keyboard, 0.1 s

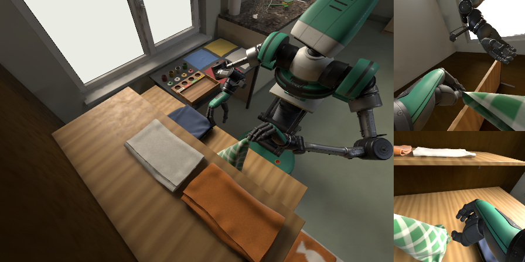R 68 665 525, 9 84 -53, -97 -5 -25, 32, tips 15 23 124, 21 70 125, 4 70 125, -12 70 121, -28 72 109. L 178 600 388, -94 3 -35, 23 80 -55, 0, tips 14 -50 121, 22 -53 127, 4 -48 126, -12 -47 122, -28 -49 109. Base. Camera 949, -5 81 58, 100 6 0

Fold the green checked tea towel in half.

R> d2 f5 w3 k3 e2 L> a1 r7 k3 l1
